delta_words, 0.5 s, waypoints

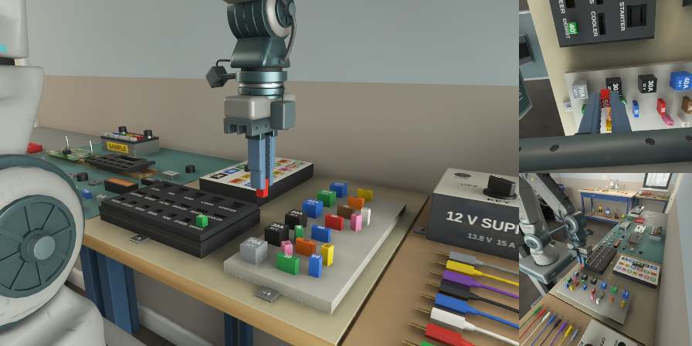R 3 157 494, 1 100 -1, 56 0 83, 11. Base. Camera 275, 0 29 96, 100 0 0

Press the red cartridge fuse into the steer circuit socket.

R left 108 down 22 away 31 tipaway 0 close 11 B500500500
